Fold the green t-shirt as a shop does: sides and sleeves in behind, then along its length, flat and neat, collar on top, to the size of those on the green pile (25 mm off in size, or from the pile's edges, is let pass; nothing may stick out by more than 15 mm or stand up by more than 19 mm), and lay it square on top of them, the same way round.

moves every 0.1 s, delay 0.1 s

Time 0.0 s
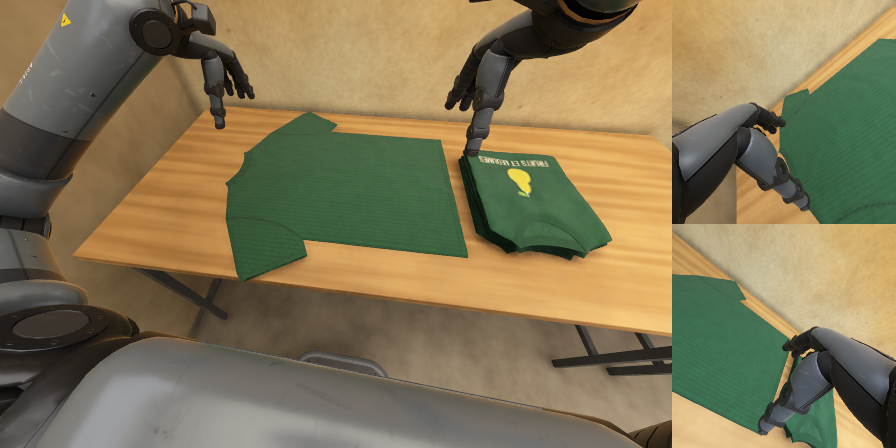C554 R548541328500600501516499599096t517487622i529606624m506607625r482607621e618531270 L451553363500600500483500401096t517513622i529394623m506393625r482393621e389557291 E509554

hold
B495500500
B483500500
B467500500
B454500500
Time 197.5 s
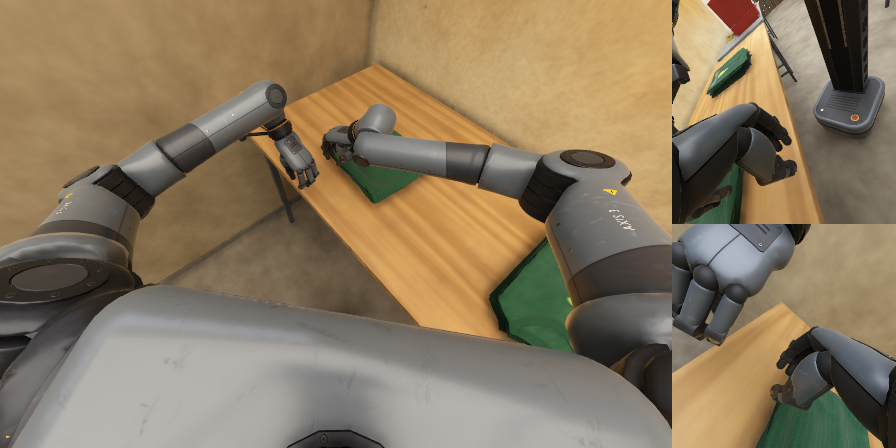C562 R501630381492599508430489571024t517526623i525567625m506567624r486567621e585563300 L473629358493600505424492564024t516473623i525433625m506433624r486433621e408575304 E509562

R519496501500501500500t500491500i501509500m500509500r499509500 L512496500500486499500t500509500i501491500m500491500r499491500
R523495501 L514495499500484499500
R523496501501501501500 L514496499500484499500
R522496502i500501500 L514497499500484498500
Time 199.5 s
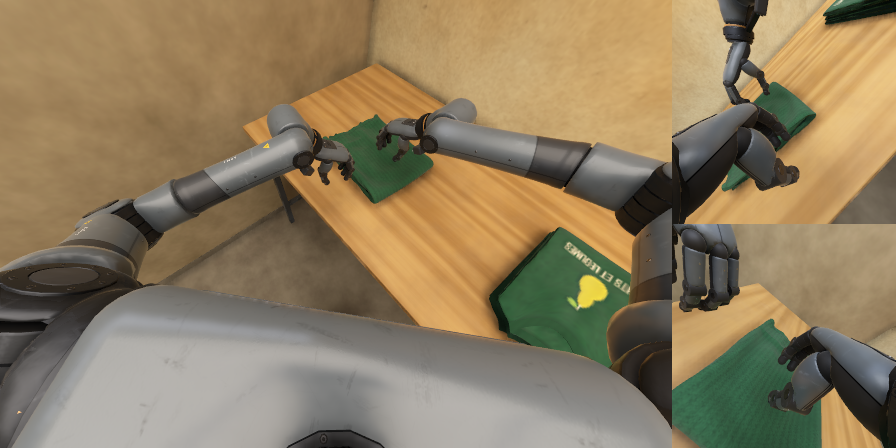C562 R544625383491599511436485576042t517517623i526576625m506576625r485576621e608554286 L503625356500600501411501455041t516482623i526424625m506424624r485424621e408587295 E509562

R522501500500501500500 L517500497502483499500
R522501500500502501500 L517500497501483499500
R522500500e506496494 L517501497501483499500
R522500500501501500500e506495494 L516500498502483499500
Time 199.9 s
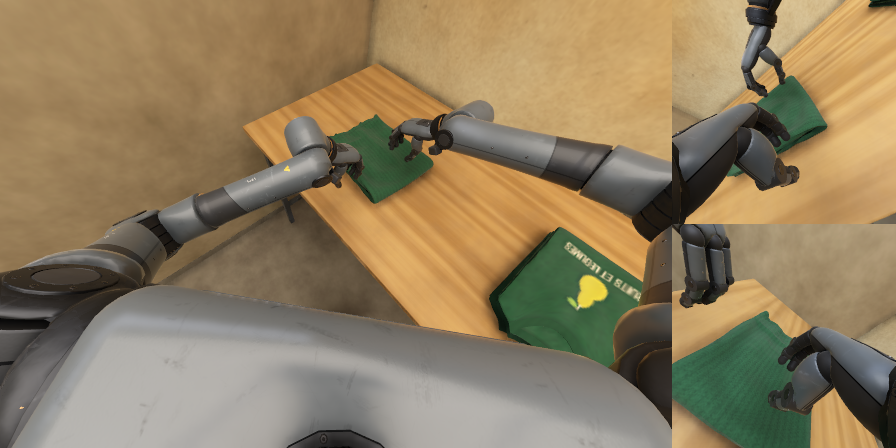C562 R554625383490599511438485577042t517517623i526576625m506576625r485576621e611554283 L511625355502600503426503433041t516482623i526424625m506424624r485424621e415594294 E509562

R520500500501501500500 L516500498502483499500
R519501500 L516500498501483499500
R518501501500501500500 L516500497501484500500
R518502500 L515500498501484500500
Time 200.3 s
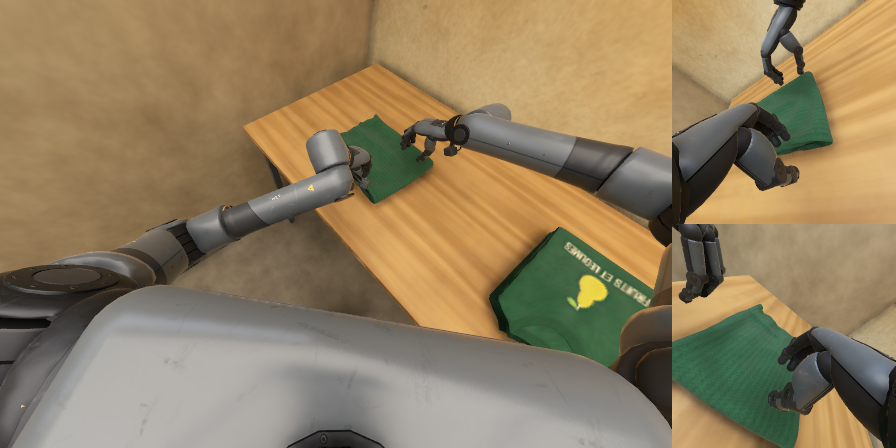C562 R563625384490599513439484577042t517517623i526576625m506576625r485576621e613553281 L518625354503600505446506416041t516482623i526424625m506424624r485424621e424600293 E509562

R516501500501501500500 L514500498501483499500
R514501500501502500500 L513500498502483499500
R513501500 L512500498502483500500
R511501500500501501500 L511500499502484500500
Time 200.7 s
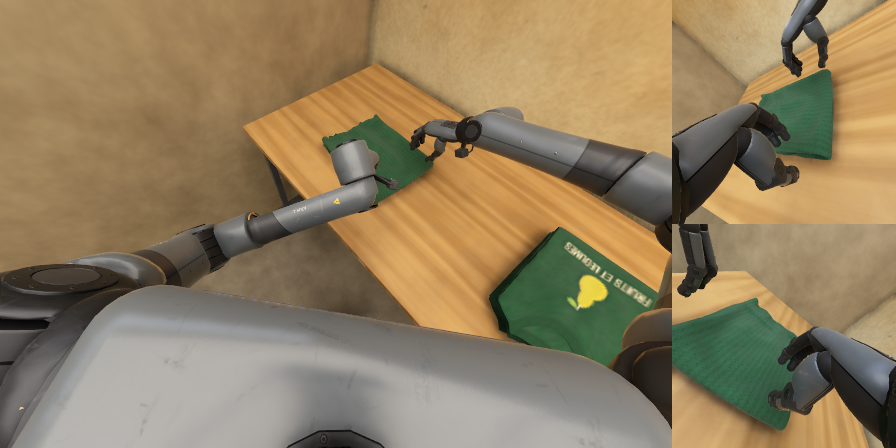C562 R570626384490599514440483578042t517517623i526576625m506576625r485576621e615553278 L524625354502600507469508405041t516482623i526424625m506424624r485424621e435604292 E509562

R510502500 L511501499502485500500e522501503
R509502500 L511502500502485501500
R509502500500501500500 L510502500502485501500
R509503500 L510504499502485500500
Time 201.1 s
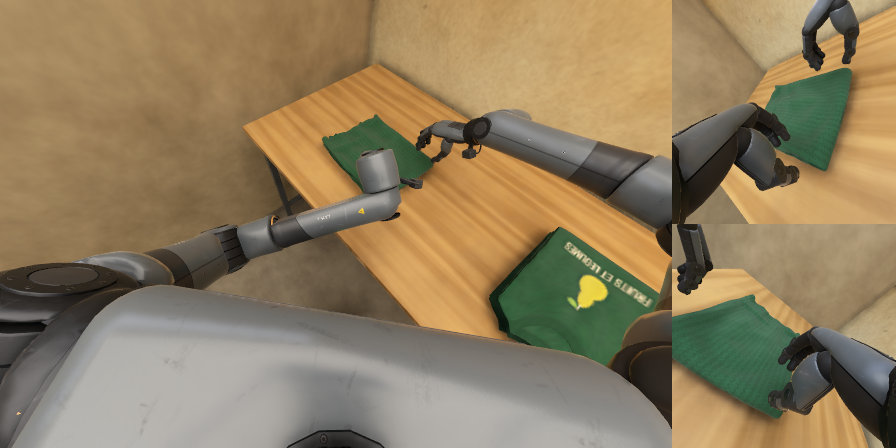C562 R575626384489598514441482579042t517517623i526576625m506576625r485576621e615554277 L529625354500599511493511401041t516482623i526424625m506424624r485424621e445605293 E509562

R509503500 L510504499502484500500
R508503500501501500500 L510505499502484501500
R508504500 L509505500502485501500
R507505500 L508506500502485501500
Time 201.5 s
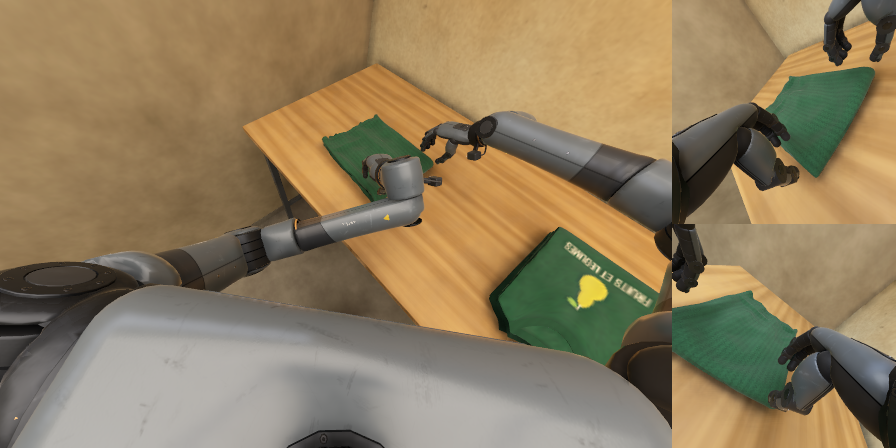C562 R579628384489598515442482580042t517517623i526576625m506576625r485576621e616556276 L533627353497599513517513402041t516482623i526424625m506424624r485424621e457605292 E509562

R506505500 L508506500502485501500
R505505500500501500500 L508506500503485501500e521491503
R504505500 L507506500503485500500e518488508
R503505500 L506507501502485500500e518487508
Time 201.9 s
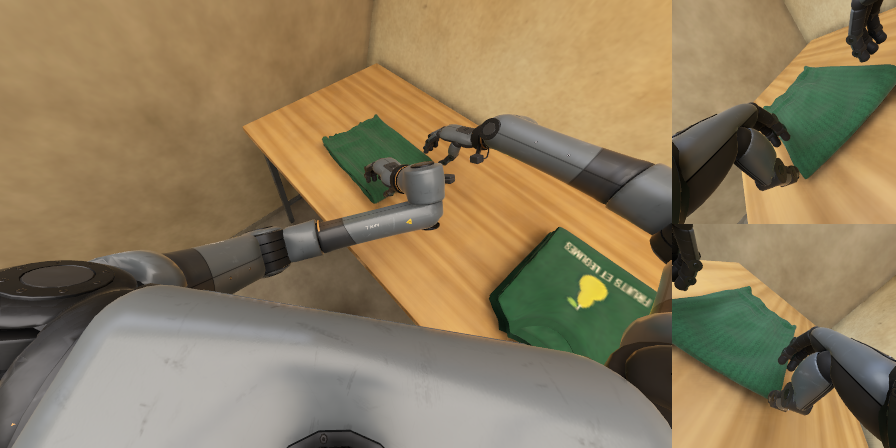C562 R582630384489598515443482580042t517517623i526576625m506576625r485576621e616557276 L537630354492599515539517410041t516482623i526424625m506424624r485424621e467602292 E509562

R502505500 L506507501501486500500e519488506
R501503500500501500500 L503504501501491500500e512492503
R500501500 Le504497501
L500499499
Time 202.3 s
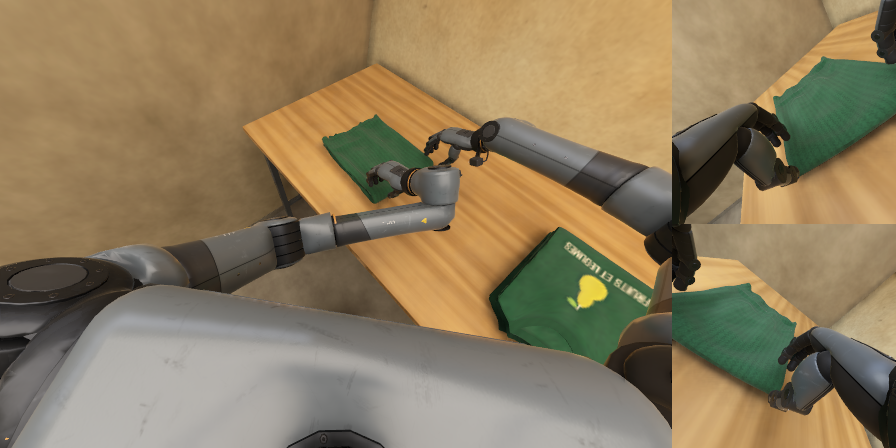C562 R583633384489598515444482581042t517517623i526576625m506576625r485576621e615558276 L539633354489598516556519419041t516482623i526424625m506424624r485424621e474598294 E509562

hold
hold
hold
R500501500 L500501501
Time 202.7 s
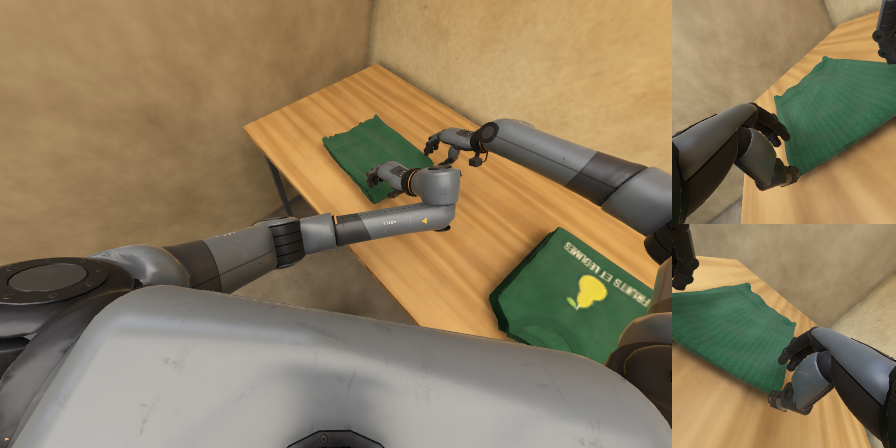C562 R583632384489598515444482581042t517517623i526576625m506576625r485576621e616558276 L539632354489598516556519419041t516482623i526424625m506424624r485424621e474598294 E509562

R500503501 L500503501
R499505501 L500505501e500499503
R499505501 L500506500e499498504
R499506501501499500500 L500505501e499498503
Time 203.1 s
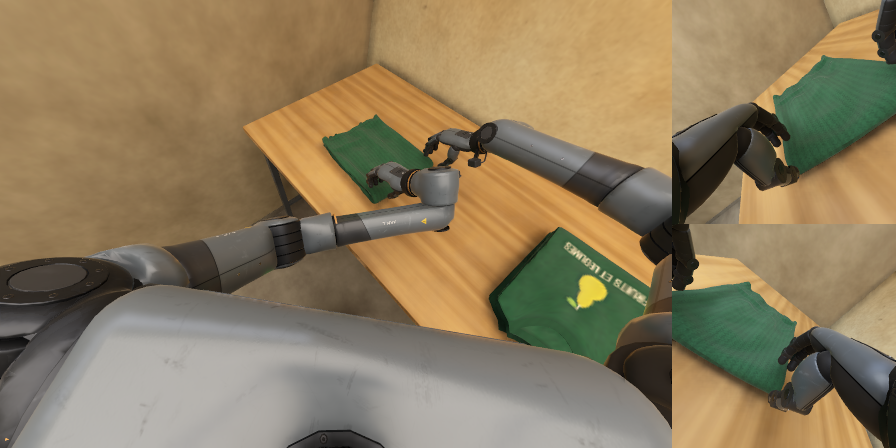C562 R583634384489598515444482581042t517517623i526576625m506576625r485576621e615559277 L539634354489598516556519419041t516482623i526424625m506424624r485424621e474597295 E509562

R499505501 L500505501e500499502
R499505500 L500505501500499500500e500499502
R499505500 L500505501e500498502
R499506500 L500506501e500498502
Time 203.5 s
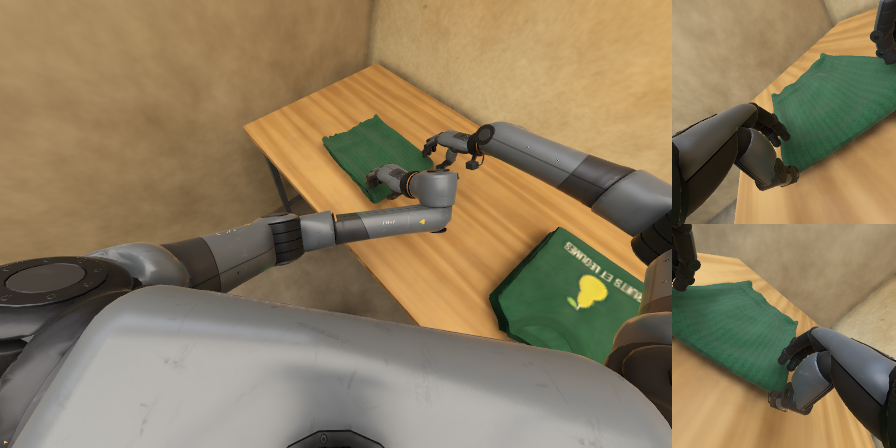C562 R582636385489598516443481580042t517517623i526576625m506576625r485576621e614561277 L539636355489598516556519420041t516482623i526424625m506424624r485424621e474597296 E509562

R499506501 L500506501e499499502
R499506501 L500505501e500499502
R499505501 L500505501e500498502
R499505501 L500505501e500498502
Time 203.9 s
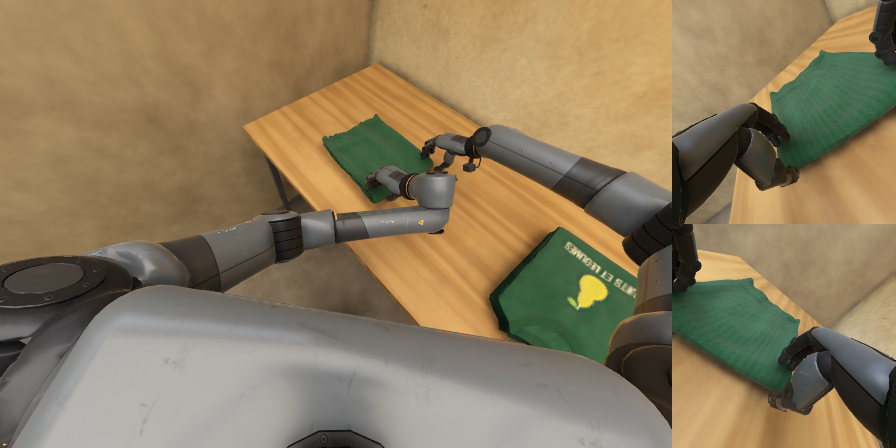C562 R582638385489598516443481580042t517517623i526576625m506576625r485576621e613562278 L539638355489598516557519420041t516482623i526424625m506424624r485424621e474596296 E509562

R499505501 L500505501e500499501
R499505501 L500505501e500499501
R499505501 L500505500e500498502
R499505501 L500505500e500498502
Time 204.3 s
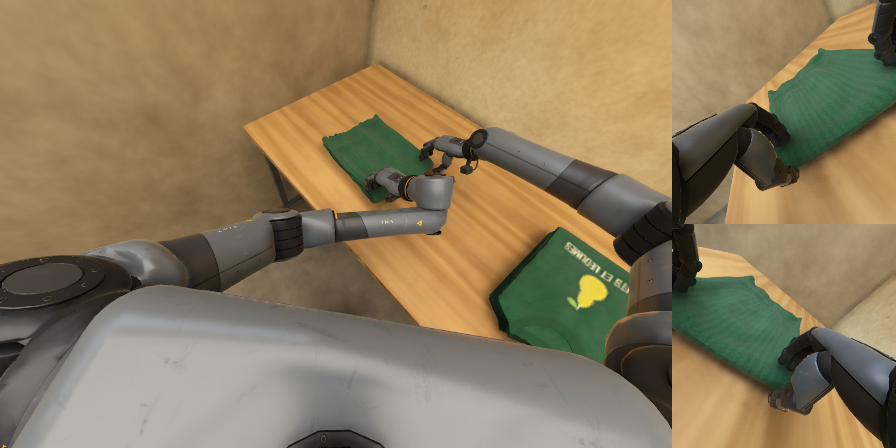C562 R582641385489598516443481580042t517517623i526576625m506576625r485576621e612564278 L540641356489598516557519420041t516482623i526424625m506424624r485424621e474595297 E509562

R499505500 L500505501e501498502
R499505500 L500505501e501498502
R499506501 L500506501e501499501
R499506501 L500506501e502499501
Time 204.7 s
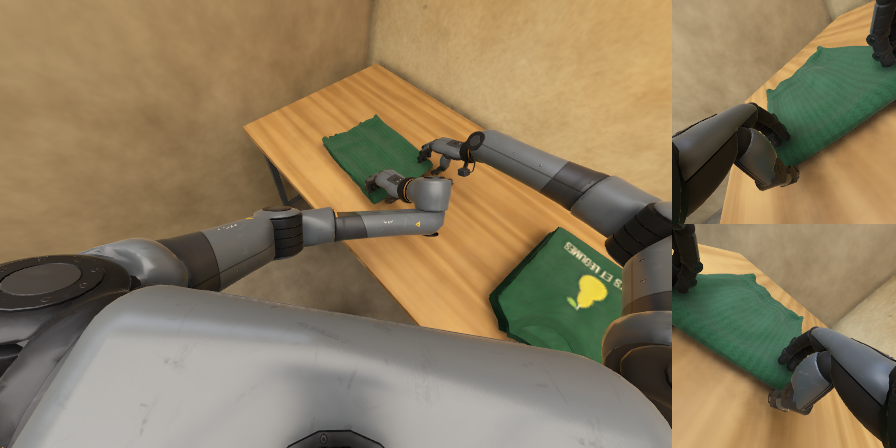C562 R581643386489598516443481580042t517517623i526576625m506576624r485576621e611565279 L540643356489598516557519420041t516482623i526424625m506424624r485424621e474595298 E509562

R499505500500499501500 L501504501e502499501
R500502500 L500502500e501499501
Le500500501
hold
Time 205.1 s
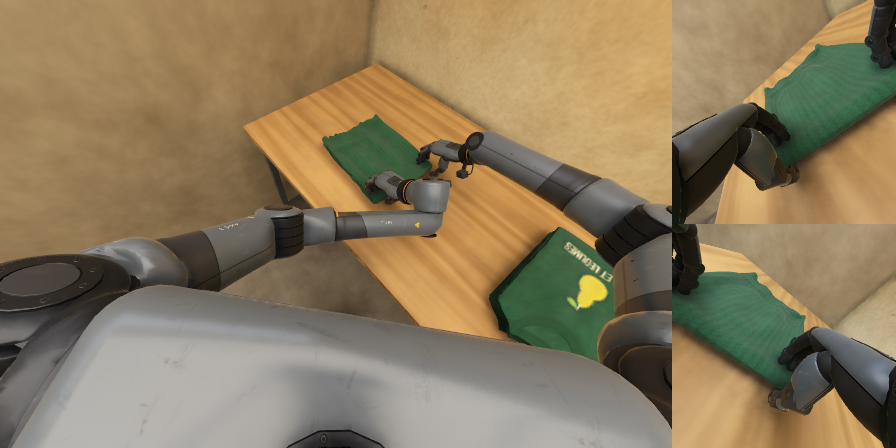C562 R581646386488598516443480580042t517517623i526576625m506576624r485576621e610567279 L540645356489598515557519420041t516482623i526424625m506424624r485424621e474594298 E509562

hold
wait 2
R500499501
hold
hold
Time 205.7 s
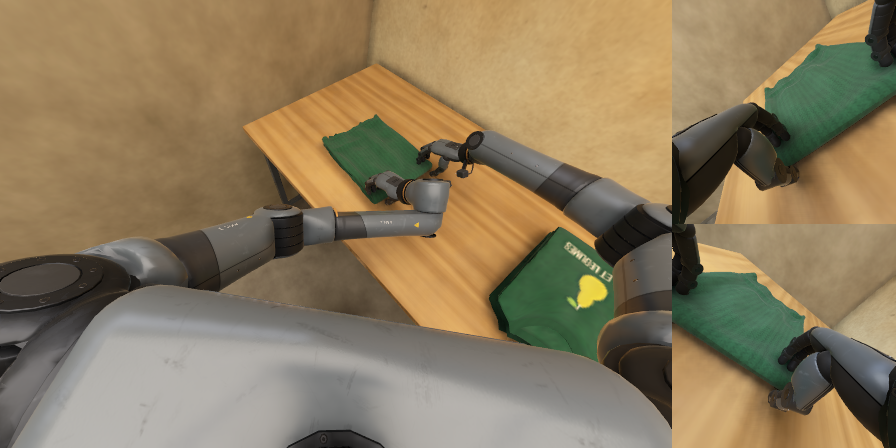C562 R581645386488598516443480580042t517517623i526576625m506576624r485576621e610567280 L540645356489598516557519420041t516482623i526424625m506424624r485424621e474594298 E509562

R500500500
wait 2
R500501500 L500501500
R500502500 L500502500
R499503501 L500502500
R499503501 L500502501
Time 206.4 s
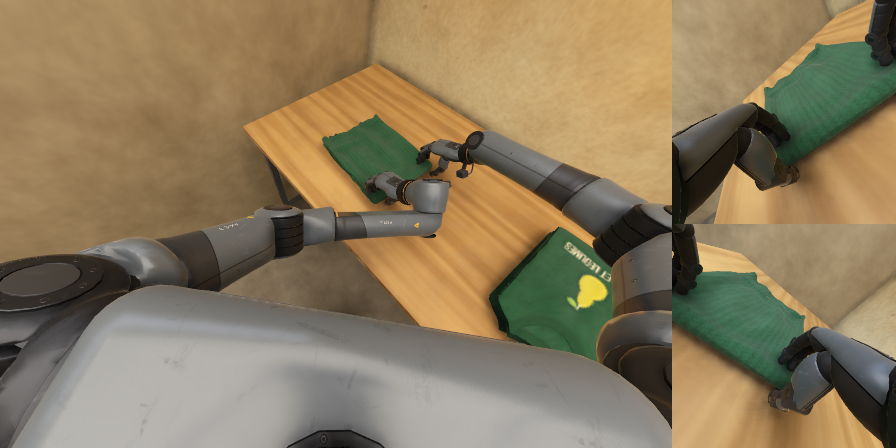C562 R581646386488598516443480580042t517517623i526576625m506576624r485576621e609568280 L540646356489598516557519420041t516482623i526424625m506424624r485424621e474594298 E509562

R500503500 L499503501
R500503500 L499503500
R500503500 L500503500
R500503500 L500503500
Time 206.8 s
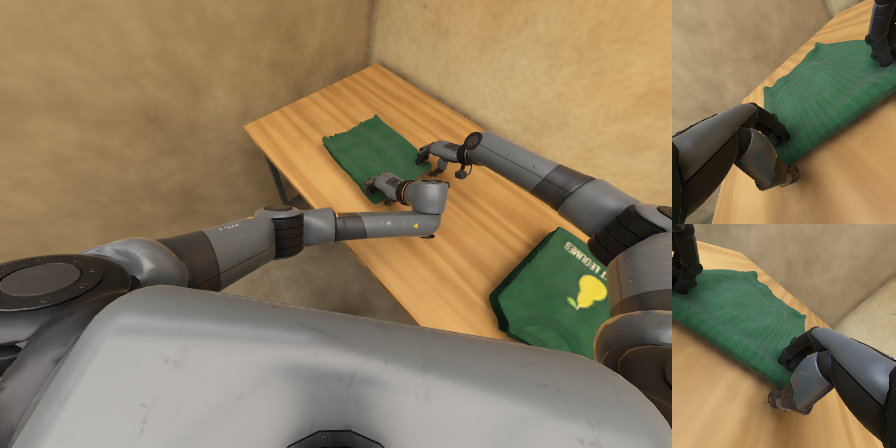C562 R581647387488598516443480580042t517517623i526576625m506576624r485576621e608569280 L540647357489598516557519420041t516482623i526424625m506424624r485424621e474594298 E509562

R500503501m500501500 Lt501501501
R499504501 Lt501502501
hold
R499504500500500500500 Lt501503500
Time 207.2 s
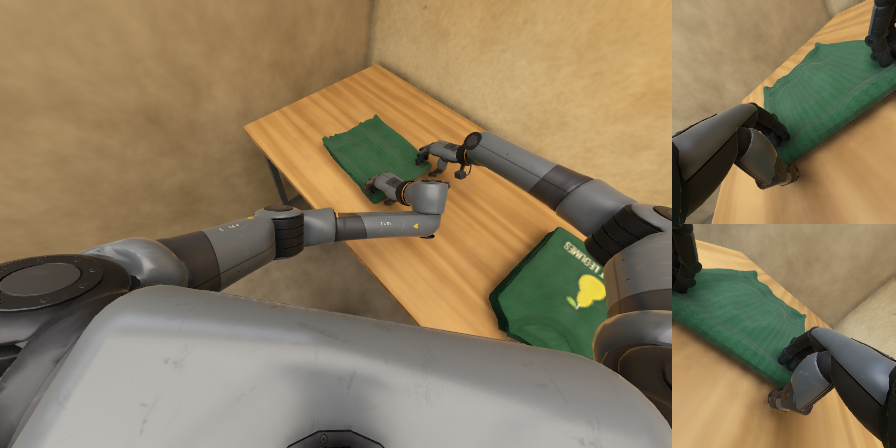C562 R581647387488598516443480580043t517517623i526576625m506576624r485576621e608569281 L540647357489598516557519420040t517481624i526424625m506424624r485424621e475594298 E509562

Rt500501501
Lt501503500
Rm500500501
L500503501t501504501m500500501
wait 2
L500504501t501504500
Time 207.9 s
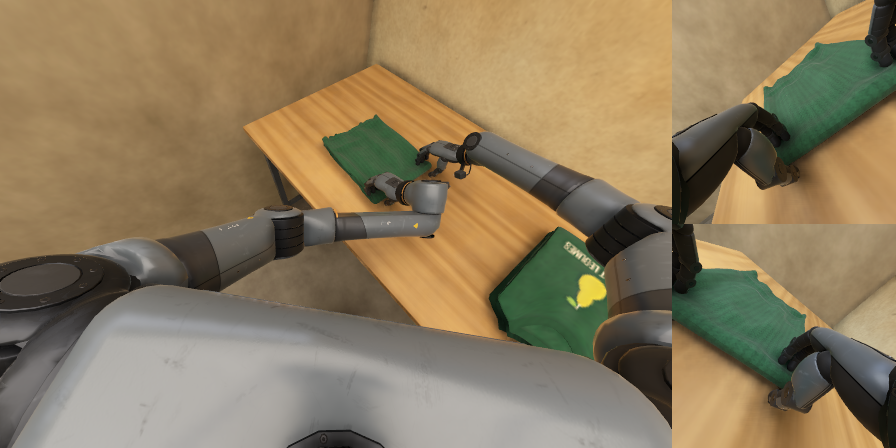C562 R581647387489598516443480580042t517517624i526576625m506576625r485576621e608569281 L540647357489598516557519420041t517482624i526424625m506424625r485424621e474594299 E509562

hold
Lt501505500
Lm500500499
Rt500500499m500500499
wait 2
Rt500502500i500498500m500498500r500497500 Lt501501500i500503500m500502500r500502500
R500504501501500501500t500504500i500495500m500496500r500495500 L500503500500499501500t500496500i499505500m500504500r500505500
R500504500502500501500r500495500 L500503500501499502500i499505500m500504500
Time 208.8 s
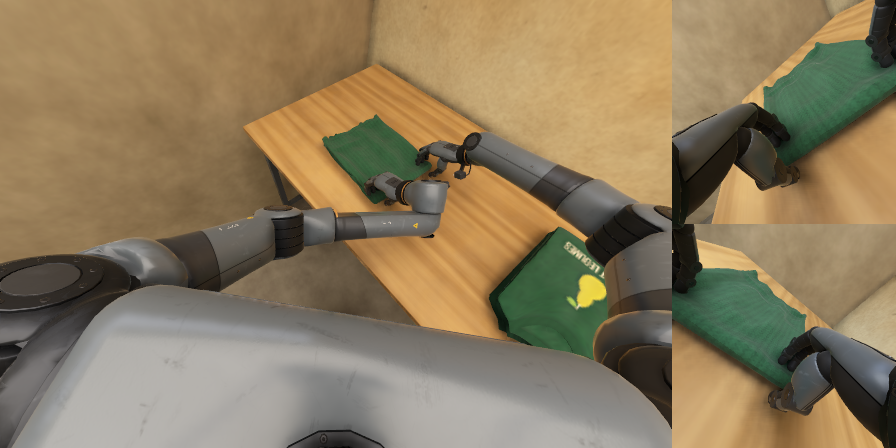C562 R581647387488598516443480580041t517517623i526575625m506575624r485574621e608569281 L540647357489598516557519420040t517482623i526426625m506425624r485425621e474594298 E509562

R500504500502500501500t500504500i500495500m500496500r500495500 L500503501502500502500t500496500i499506499m500504500r500505500
R500504500502500502500t500504501i500495500m500496501r500495500 L500503501502500502500t500496500i499506499m500504500r500505500
R500504501502500502500i500495500m500496501r500495500 L499503502502500502500t500496500i500505500m500504500r500505500
R500504500502500501500t500504500i499495500m500495500r500495500 L499503502502500502500t500496500i500504500m500504500r500505500
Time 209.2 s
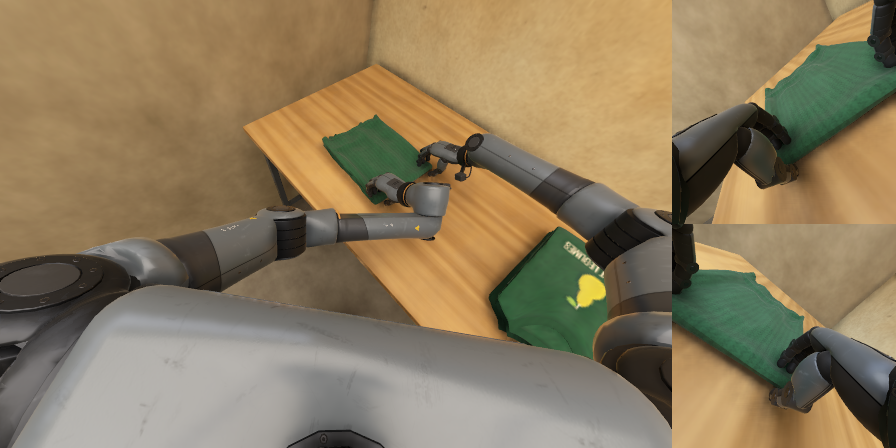C562 R581647387486597519443477579032t517521624i526569625m506571625r486568621e609570280 L540647357487598518556522420031t516478623i525433624m506430624r485431621e476594298 E509562

R499505500502500501500t500506500i499495500m500494500r500495500 L500503501502500501500t500496500i500504500m500505500r500505500
R500504500502500502500t500506500i499494500m500494500r500494500 L500503501502500502500t500496500i500505500m500505500r500505500
R500504500502500502500t500505500i499494500m500494500r500494500 L499503501502500502500t501496500m500505500r500505500
R500504500502500502500t500505500i499494500m500493499r501494500 L499503501502500502500t501496500i500505500m500505500r500505500
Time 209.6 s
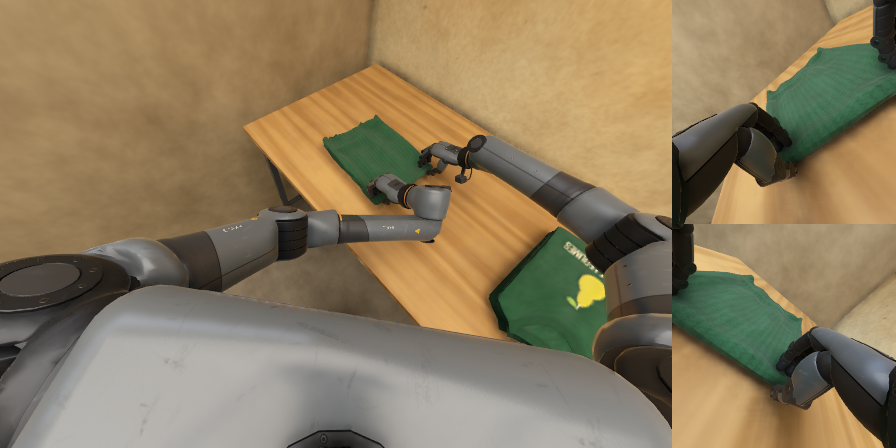C562 R581647387485596522444473578021t517526624i525563625m506565625r486561621e609571278 L540647357485597521556526421022t516474623i525437625m506435625r486437621e476594298 E509562

Rt500505500i499493500m500493499r501494500 L499503501502500502500t500496500i500505500m500505500r501506500
R500504500501500501500t500506500i499493499m500493499r501494500 Lt500496500i499506500m500505500r501506500
R500504500502500501500t501506500i499492499m500493499r501494500 L499503501502499501500t500495500i499506500m500506500r501506500
R500504500502500502500t501507499i499492499m500493499r501494499 L499503501502499502500t500495500i499507499m500506499r501506500
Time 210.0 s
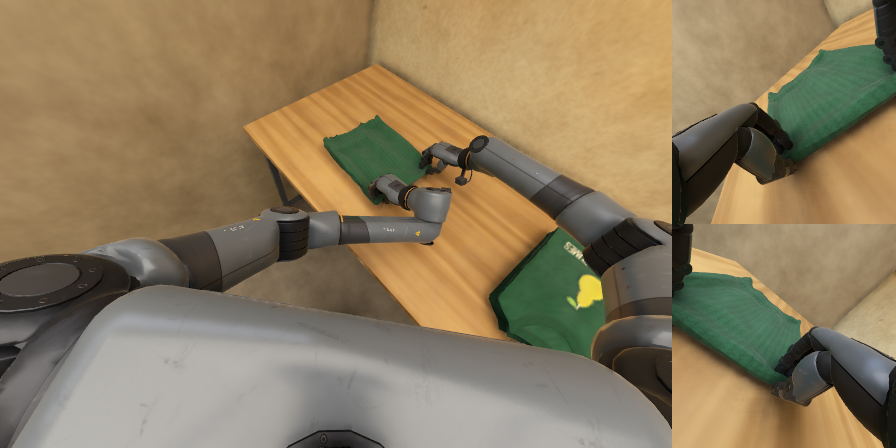C562 R581647387483595524445470578011t516530624i524557625m506560625r487554621e609573277 L540647357484596523555529422014t516471624i524442625m506440625r487444621e477594297 E509562

R500505500t501508499i499492499m500493499r500495499 L499503501502500502500t500494500i499508499m500507499r501506499
R501505500501500501500t501505499i499494498m500498499 L499503501502500502500t500493500i499507499m500507499r501506499
R501505499502500501500t502519494i499488495m500494497r500498500 L499503501502500502500t501492500i499507499
R501506499502500501500t504534486i498481491m500489494 L499504501t501497499m500507499
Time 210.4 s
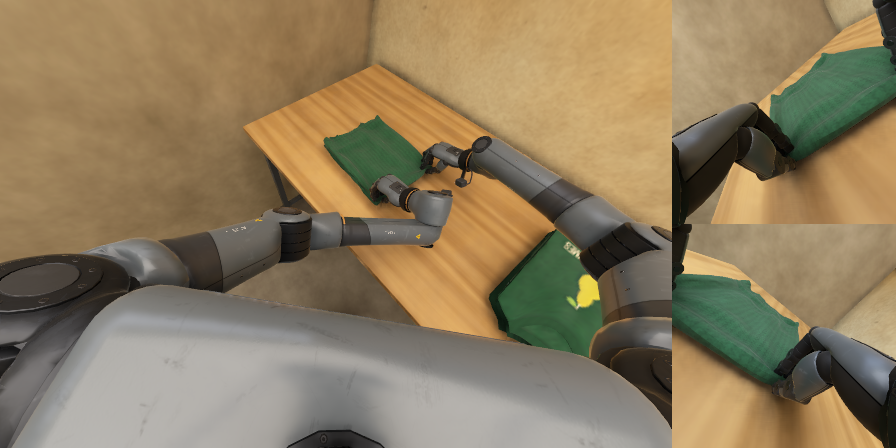C562 R581647387481594527445467577007t516531625i524552625m506557626r487549621e609574277 L540647357481595527555533423006t516469625i524447626m506445625r487451621e478594297 E509562

R501506500501500501500t507545477i498475487m500485493 L499504501501500502500m500507499
R501505500501500501500 L499504501502500502500t501488497i500505498m500503498
R500504500501500501500t507542478 Lt503472491i499513495m500506496
Rt507542478 Lt506459482i498520490m500510494
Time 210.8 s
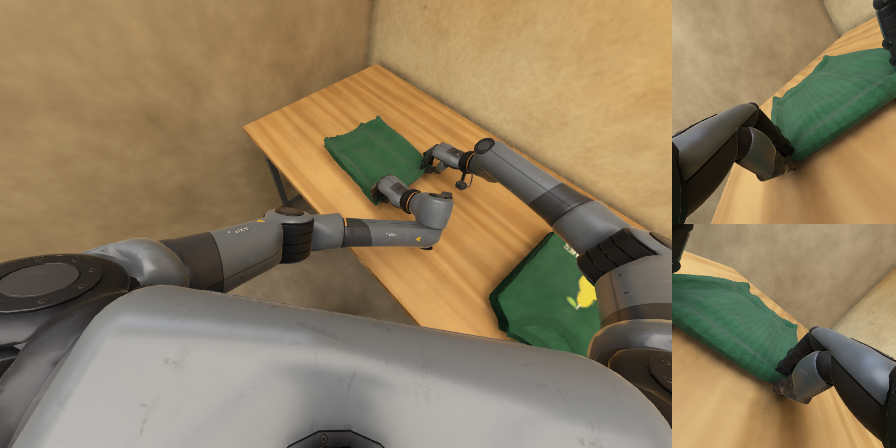C562 R581647387479593530446463576003t516534624i524553626m506555625r487549622e609576275 L540647357480593529554536424002t516468624i524451624m506448625r487453621e479594296 E509562

Lt507455477i498524488m500511494
Rt507542478i498473486 Li498525487
Rm500486493
Ri498472486 Lt508457477i498526486m500512493
L500502501
R500500500 L500498502
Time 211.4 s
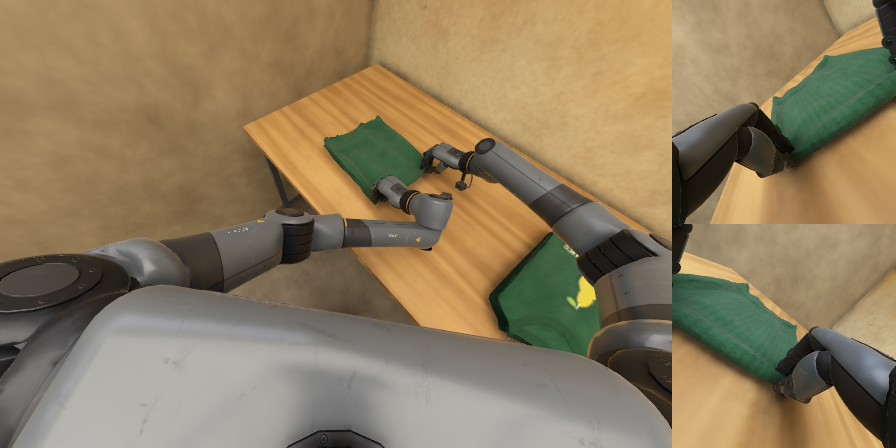C562 R581647387479593531446463576003t516535624i524553626m506555625r487550622e609577275 L540647357479593530554536424000t515464624i524449625m506448625r487453621e479594296 E509562

R500495499498500500500 L499493502m500513493e497496506
R501492499t507542478 L499490502e495495509
R500490500 L499489501499500500500e496495509
R500489500 L499489500e496494508
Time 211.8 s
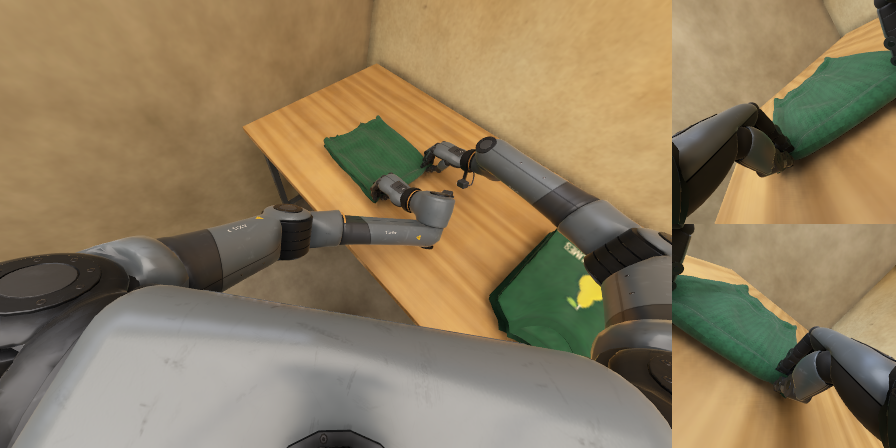C562 R581645386479593529446464576002t516535624i524553626m506555625r487550622e610575274 L540644357479593529554536424000t515463624i524449625m506448625r487453621e478592298 E509562

R500488499499500499500 L500489500e497494508
R500489499 L500489500e497494508
R500489500 L500489500500499499500e497494507
R500489500 L500488500499499499500e498493507
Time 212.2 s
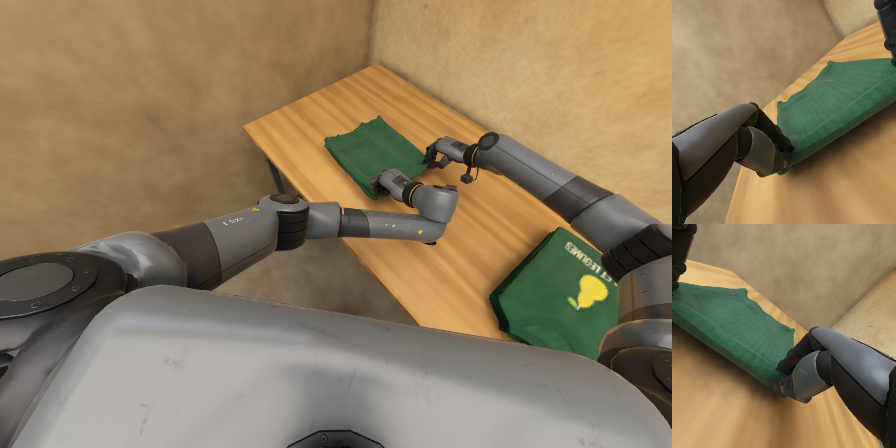C562 R581640386480594528446465576002t516535624i524553626m506555625r487550622e613570274 L539639357479594529554535423000t515463624i524449625m506448625r487453621e476590301 E509562

R500489499499500500500 L500488500499500500500e498493507
R500488499 L500489500e497493507
R500488500 L500489500e498493507
R500493500 L500493500e498495504
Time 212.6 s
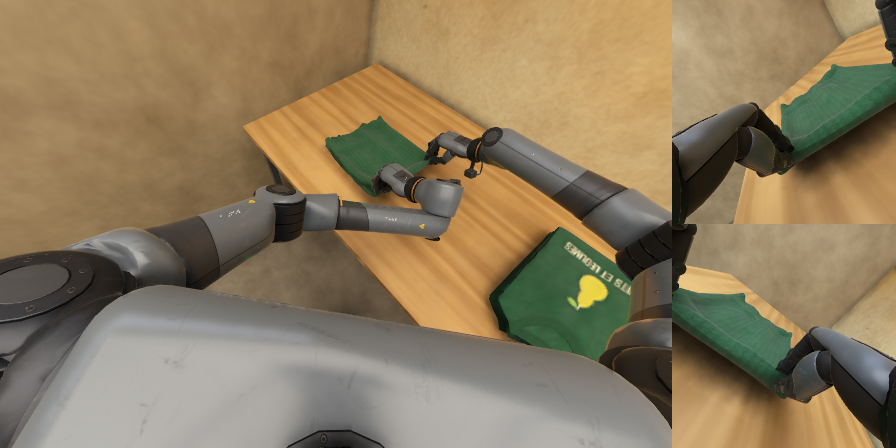C562 R581635386480594527446466577002t516535624i524553626m506555625r487550622e614567273 L539634357480594528554534423000t515463624i524449625m506448625r487453621e475587305 E509562

hold
hold
hold
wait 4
R500493500498500498500 L499494501498500499500
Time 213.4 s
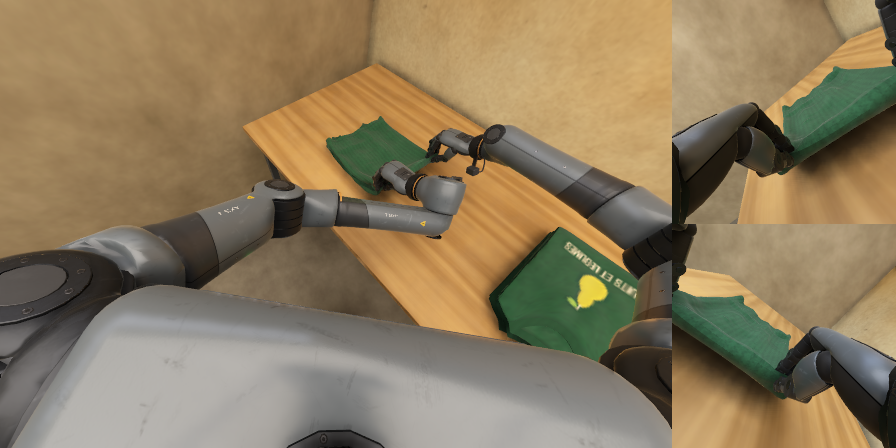C562 R581633386480594527446466577002t516535624i524553626m506555625r487550622e615566273 L539633357480594528554534423000t515463624i524449625m506448625r487453621e475586306 E509562

R499487501497500497500 L498488502497500498500
R498483503497500497500 L497485502497500497500
R497485502497500498500 L498485501497500497500
R499485503497500498500 L498485502497500497500
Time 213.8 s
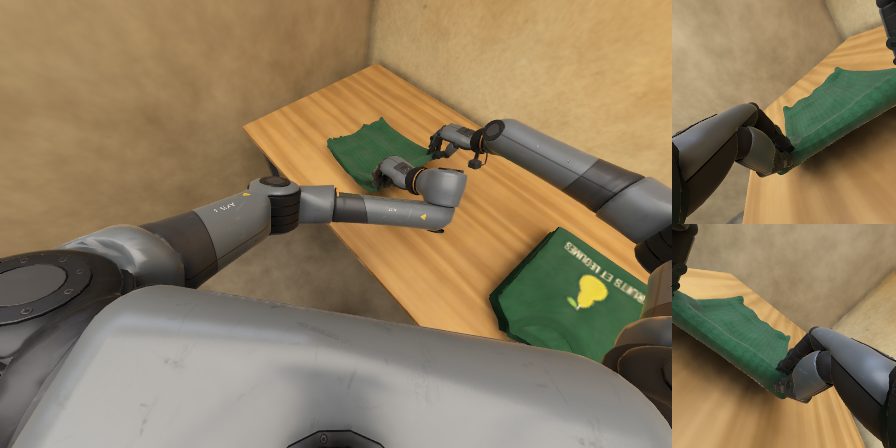C562 R580629387483596524445470578002t516535624i524553626m506555625r487550622e616562274 L539629357482595524555530422000t515463624i524449625m506448625r487453621e473585307 E509562

R499485503496500497500 L498486502496500498500
R498485503496500497500 L498486503496500498500
R497485503497500497500 L497486503497500498500e494488510
R497485503497500498500 L497486503497500498500e492481515
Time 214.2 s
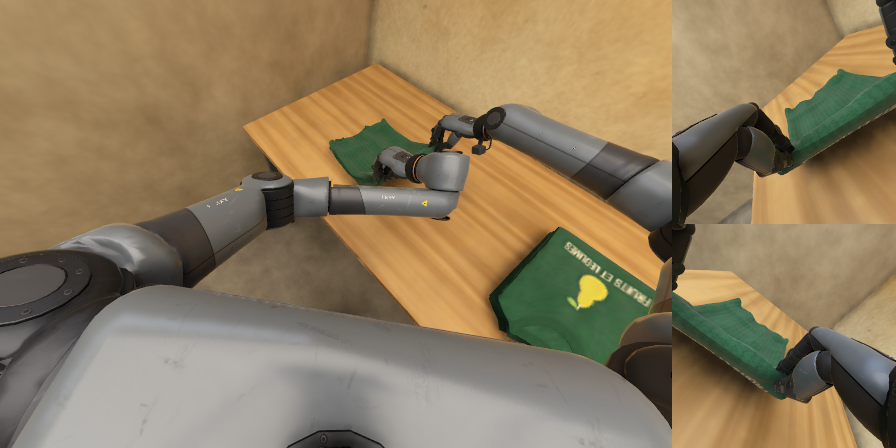C562 R580622388486597519444477579002t516535624i524553626m506555625r487550622e615557276 L538622358486597519556524421000t515463624i524449625m506448625r487453621e470584309 E509562

R497484503497500498500 L497485503497500497500e493481514
R497486503497500497500 L498485503497500497500e493485511
R497486504497500497500 L498485504497500498500e494486509
R496486504497500498500 L497486504496500498500e494489507
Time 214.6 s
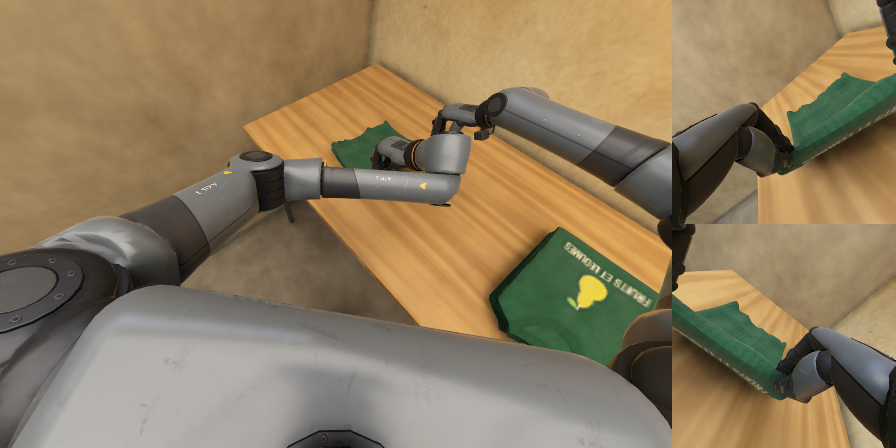C562 R579616389490598514443483580002t516535624i524553626m506554625r487550622e615552279 L537616359490598515557518420000t515463624i524449625m506448625r487453621e467576315 E509562

R496485505496499498500 L496486504496500497500e494491506
R496486505496499497500 L496486505496500497500e492488507
R496486505497500497500 L496486505497500498500e494485508
R496487505497500498500 L496486505497499498500e494488506
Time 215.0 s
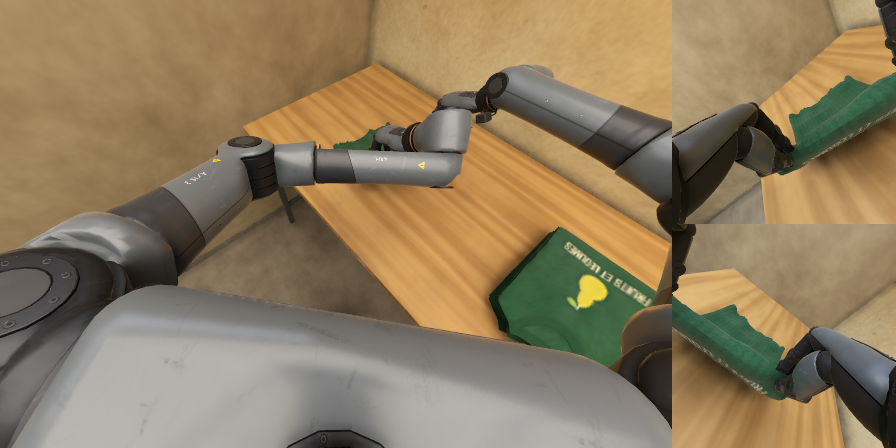C562 R577610391494599509442489581002t516535624i524553626m506554625r487550622e612549282 L536610361494599509557511419000t515463624i524449625m506448625r487453621e464571318 E509562

R496486505497500498500 L496486505497500498500e494491505
R496486506497500497500 L495486506496500498500e494492504
R496487505497500497500 L496487505497500498500e494490504
R497491503 L497492503498500498500e496493503
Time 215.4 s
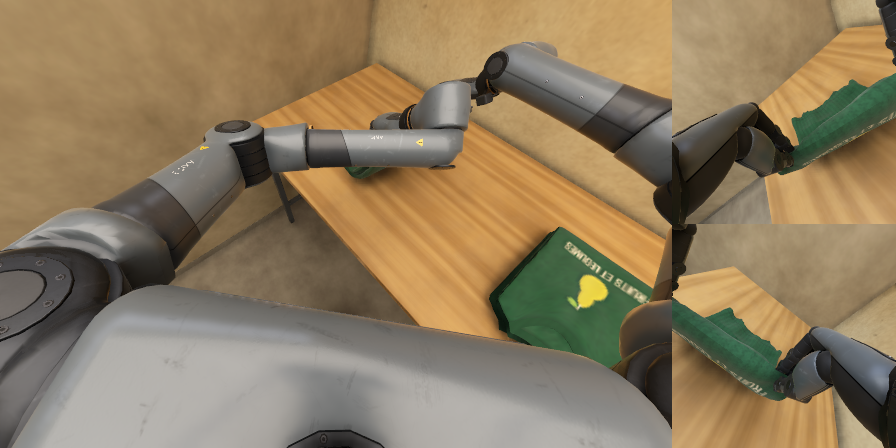C562 R576604393497600504442495581002t516535624i524553626m506554625r487550622e609546286 L534604363497600504558505419000t515463624i524449625m506448625r487453621e462566320 E509562

Le497498501
hold
hold
R500500500499500500500
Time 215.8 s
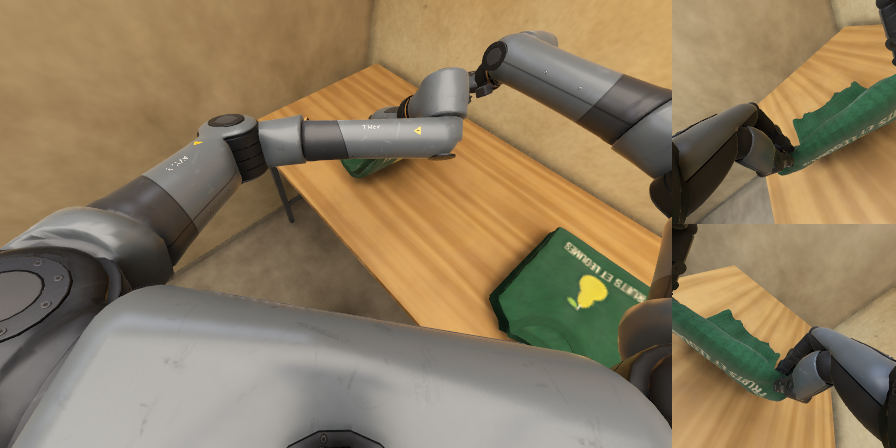C562 R575602394498600503442497581002t516535624i524553626m506554625r487550622e608545287 L533602364499600502558503419000t515463624i524449625m506448625r487453621e461565321 E509562

hold
L499499500
L499499500
hold
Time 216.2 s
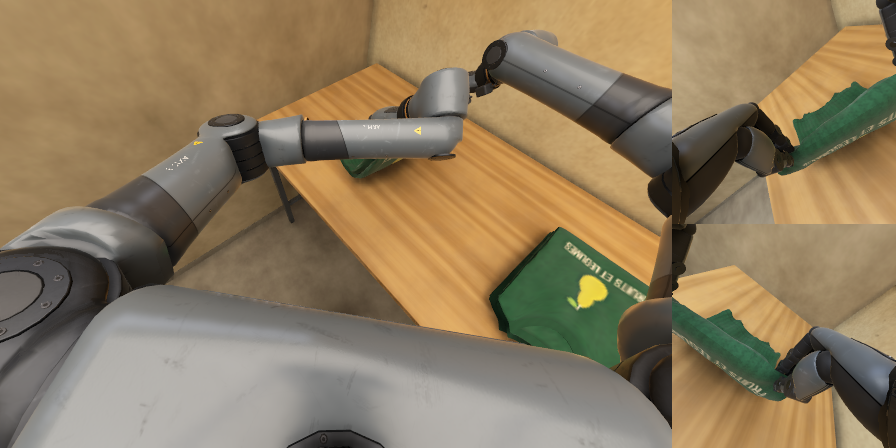C562 R575602394498600502442497581002t516535624i524553626m506554625r487550622e608545287 L533602364498600503558503419000t515463624i524449625m506448625r487453621e461565321 E509562

hold
L499500500
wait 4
R500499500
R500497500e500495499 L500497500
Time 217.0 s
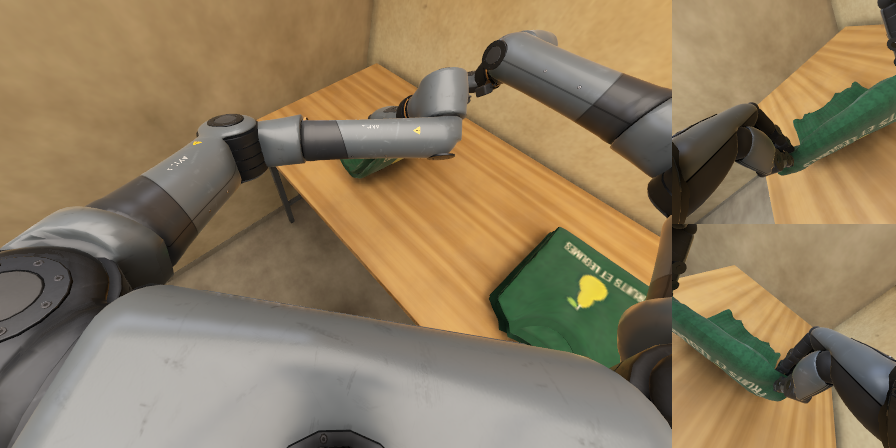C562 R575602394498600502442497581002t516535624i524553626m506554625r487550622e608545287 L533602364498600503558503419000t515463624i524449625m506448625r487453621e460565321 E509562

R500493500e500491499 L500493500
R500488499e501487500 L500489499e501489500
R500484499e501484500 L500485499e500486500
R500479500e500480500 L500479499e500481500
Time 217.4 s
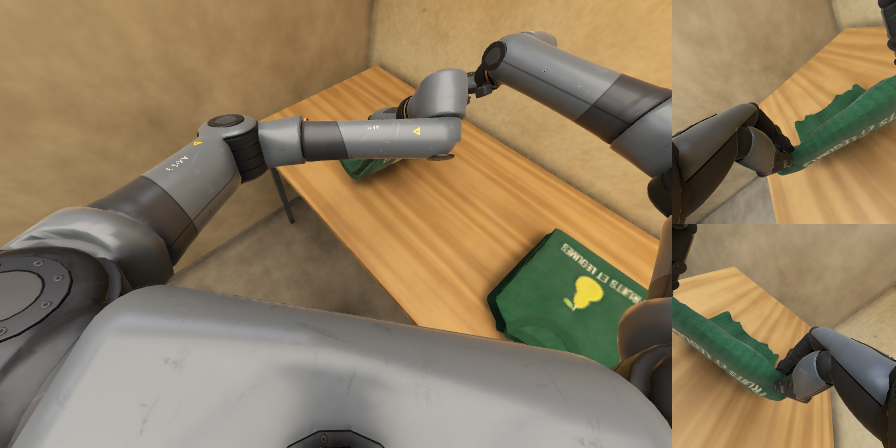C562 R575603394498600502442497581002t516535624i524553626m506554625r487550622e608545287 L533603364498600502558503419000t515463624i524449625m506448625r487453621e460565321 E509562

R500476500e500477500 L500475500e500477500
R499473499e501475499 L499472500e500475501
R500474499e501477499 L499474499e500477501
R500477500e501479500 L500478499e501479500
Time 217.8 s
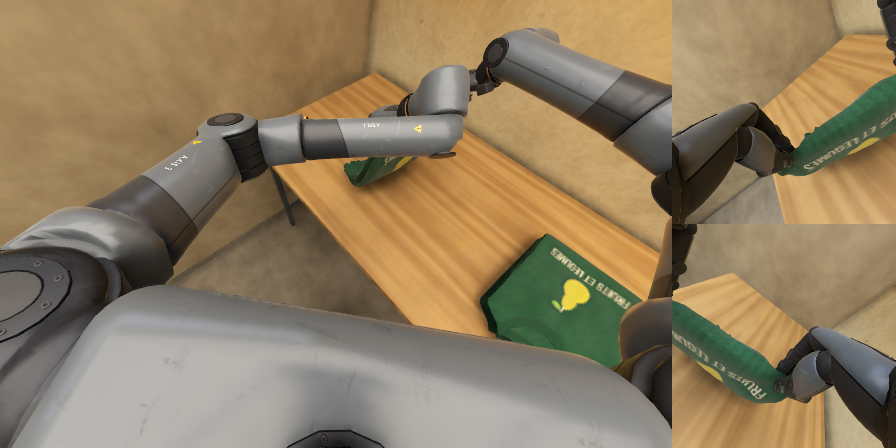C562 R575601394498600502442497581002t516535624i524553626m506554625r487550622e608544287 L533601364498600503558503419000t515463624i524449625m506448625r487453621e460564321 E509562

R500479500e500479500 L500480500e501479500
R500480500e500479500 L500479500e500479500
R500479500e501479500 L500478500e500479500
R500479500e500480500 L500479500e500480500
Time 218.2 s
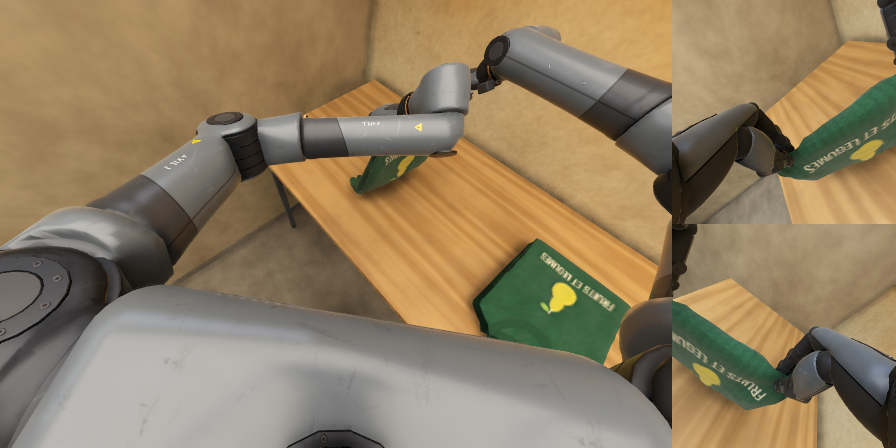C562 R575601394498600502442497581002t516535624i524553626m506554625r487550622e608544287 L533601364498600503558503419000t515463624i524449625m506448625r487453621e460564321 E509562

R500480499e500481500 L499481499e500481500
R500480499e501480499 L499480499e500480500
R500478500e500478500 L500479500e500479500
R500479500e500479500 L500479500e501479500
